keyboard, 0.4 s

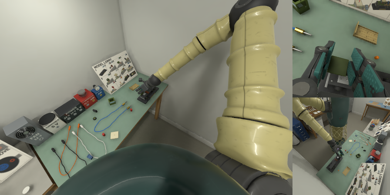R -56 608 625, -52 77 36, 57 0 82, 37. Base. Camera 1488, 0 75 66, 100 0 0

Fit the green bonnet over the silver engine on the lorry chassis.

> d29 f6 w6 x10
